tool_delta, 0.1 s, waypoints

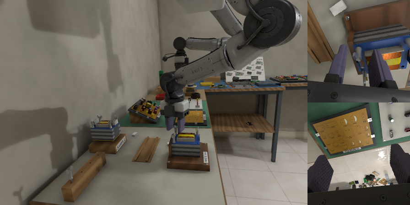R 154 125 1125, 0 100 0, 30 0 95, 94. L 63 271 662, 1 100 0, 82 0 -57, 36. Base. Camera 379, -2 25 97, 100 7 0

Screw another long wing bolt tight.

R500500500500500501500 L501500501501499467474 B500500500
